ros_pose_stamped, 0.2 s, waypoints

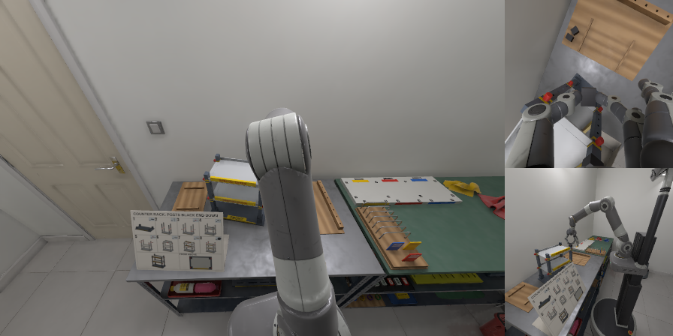R 640 -162 328, 18 -11 -98, -96 -24 -16, 21, tips 0 -24 175, 30 95 177, 0 21 177, -30 95 176. Base. Camera 23 137 906, 75 -17 -64, -22 -97 0
pose: {position: {x: 0.6405, y: -0.1617, z: 0.3283}, orientation: {x: -0.780, y: 0.617, z: -0.107, w: 0.015}}
gripper: {position: 0.0213}
thumb: {thumb_x: 0.0000, thumb_y: -0.0239, thumb_z: 0.1753}
index: {index_x: 0.0303, index_y: 0.0947, index_z: 0.1765}
middle: {middle_x: 0.0000, middle_y: 0.0207, middle_z: 0.1774}
ring: {ring_x: -0.0303, ring_y: 0.0946, ring_z: 0.1761}
base: {forward: 0.0000, left: 0.0000, turn_left: 0.000}

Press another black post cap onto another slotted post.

pose: {position: {x: 0.6735, y: -0.1185, z: 0.3583}, orientation: {x: -0.815, y: 0.563, z: -0.138, w: -0.006}}
gripper: {position: 0.0068}
thumb: {thumb_x: 0.0000, thumb_y: -0.0129, thumb_z: 0.1713}
index: {index_x: 0.0303, index_y: 0.0947, index_z: 0.1766}
middle: {middle_x: 0.0000, middle_y: 0.0027, middle_z: 0.1704}
ring: {ring_x: -0.0303, ring_y: 0.0950, ring_z: 0.1765}
